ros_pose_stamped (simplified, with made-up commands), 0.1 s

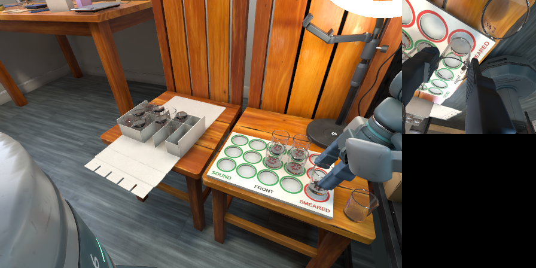R 617 23 501, -25 21 -95, -65 -76 0, 48. Base. Camera 249 -139 901, 31 72 -62, 90 -44 -7
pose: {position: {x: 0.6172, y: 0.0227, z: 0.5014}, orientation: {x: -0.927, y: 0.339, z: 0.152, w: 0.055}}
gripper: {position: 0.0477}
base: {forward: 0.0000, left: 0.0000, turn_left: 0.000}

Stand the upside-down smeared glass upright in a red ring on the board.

pose: {position: {x: 0.6171, y: 0.0216, z: 0.4858}, orientation: {x: -0.927, y: 0.339, z: 0.152, w: 0.056}}
gripper: {position: 0.0422}
